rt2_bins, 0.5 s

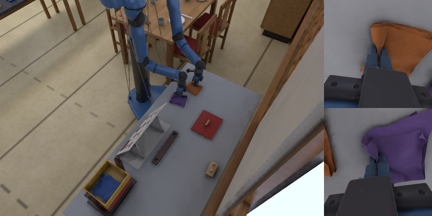R 410 -148 14, 1 -4 -100, 14 -99 5, 6. L 461 27 14, 0 -4 -100, 0 -100 4, 8. Base. Camera 947 -1230 1531, -32 48 -82, 83 55 0

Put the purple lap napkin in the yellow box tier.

0 129 127 135 128 129 128 252 128 127 134 128 128 128 236 128 128 128
